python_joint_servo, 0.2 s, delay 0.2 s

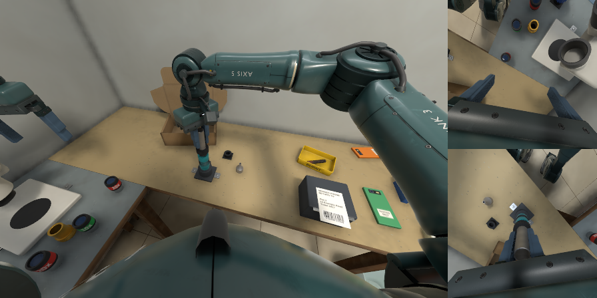R joints 101 5 -95 81 -78 88 -145, 451 49 168, -1 1 -100, -64 77 1, 22. L joints -21 116 24 98 114 -88 18, 408 431 243, 0 0 -100, 0 100 0, 110. Torso joints 311. Base. Head -3 46. Camera 110 -4 481, 70 -3 -72, -5 -100 0
right.servo_j([1.759, 0.089, -1.657, 1.408, -1.364, 1.530, -2.529])
right.gripper.move(0.022)
left.servo_j([-0.361, 2.016, 0.427, 1.716, 1.985, -1.541, 0.312])
left.gripper.move(0.110)
torso.move(0.311)
base.move(0.000, 0.000, 0.000)
head.move(-0.049, 0.798)

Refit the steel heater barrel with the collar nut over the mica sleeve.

right.servo_j([1.746, 0.090, -1.664, 1.414, -1.376, 1.518, -2.526])
right.gripper.move(0.000)
left.servo_j([-0.362, 2.017, 0.427, 1.715, 1.986, -1.541, 0.312])
